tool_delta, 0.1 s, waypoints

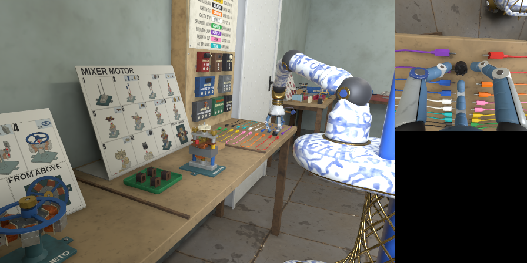R 458 382 1591, 1 100 1, -84 1 -54, 41, tips 0 -29 146, 25 14 147, -24 14 146. Base. Camera 412, 1 25 97, 100 -3 0

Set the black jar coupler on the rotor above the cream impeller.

R501500512500500500501t500500500i500500499m500500500 B500499500
